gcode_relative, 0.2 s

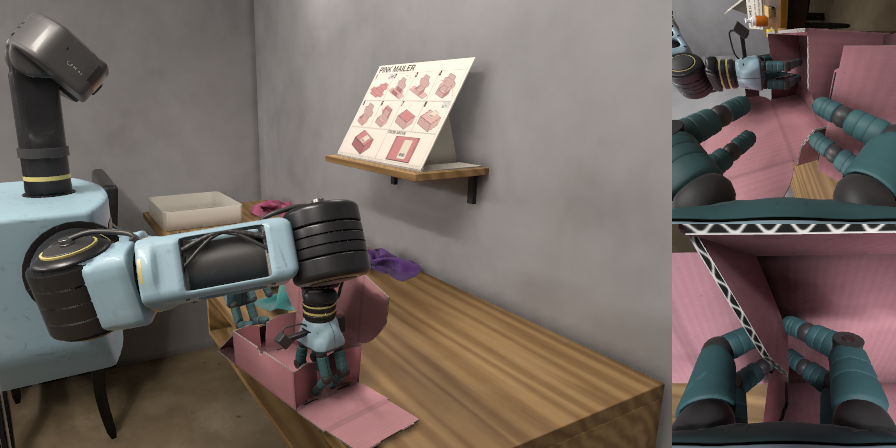R 443 -82 14, 1 -1 -100, -17 98 -1, 0, tips 18 -8 127, 19 5 127, -19 6 127, -19 -8 128. L 404 109 94, 17 -95 -25, -3 25 -97, 50, tips 19 31 117, 19 -35 118, -19 -35 118, -19 32 117. Base. Camera 43 -861 528, 47 85 -24, 87 -49 0

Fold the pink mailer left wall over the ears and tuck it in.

T1 G91 G1 X0.0 Y-0.4 Z0.0
T2 G91 G1 X1.3 Y-9.4 Z-2.9 A11.3 B2.0 C0.1 S54.2
T2 M100 (thumb) 0.0 2.2 0.1
T2 M100 (ring) 0.0 0.9 1.0
